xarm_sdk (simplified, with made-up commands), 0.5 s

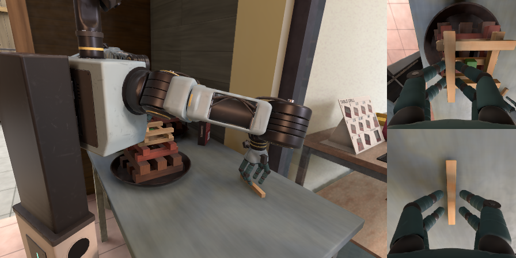R 424 -389 881, 0 0 -100, 78 -63 0, 28, tips 19 -22 131, 19 22 131, -19 22 131, -19 -22 131. L 254 37 1065, 0 0 -100, 90 -43 0, 11, tips 18 11 131, 19 -16 131, -19 -15 131, -19 13 131. Base. Camera -321 -558 1321, 81 49 -32, 53 -85 5
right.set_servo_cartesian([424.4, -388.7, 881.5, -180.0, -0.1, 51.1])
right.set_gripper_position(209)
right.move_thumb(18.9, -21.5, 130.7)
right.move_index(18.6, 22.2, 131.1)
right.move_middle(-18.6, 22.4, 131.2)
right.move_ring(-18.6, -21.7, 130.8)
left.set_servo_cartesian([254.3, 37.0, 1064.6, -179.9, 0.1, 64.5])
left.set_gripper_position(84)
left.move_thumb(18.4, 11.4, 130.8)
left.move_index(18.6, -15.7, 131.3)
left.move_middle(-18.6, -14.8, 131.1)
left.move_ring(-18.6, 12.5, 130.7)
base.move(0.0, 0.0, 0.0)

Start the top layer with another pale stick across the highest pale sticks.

right.set_servo_cartesian([423.8, -389.2, 864.2, -180.1, -0.3, 51.1])
right.move_thumb(18.9, -22.4, 130.6)
right.move_index(18.6, 22.1, 131.0)
right.move_middle(-18.6, 22.2, 131.2)
right.move_ring(-18.6, -21.8, 130.8)
left.set_servo_cartesian([254.1, 37.7, 1057.1, -180.0, 0.1, 64.2])
left.set_gripper_position(0)
left.move_thumb(18.4, -12.0, 118.3)
left.move_index(18.6, 20.1, 109.3)
left.move_middle(-18.6, 20.3, 108.5)
left.move_ring(-18.6, -19.8, 110.1)
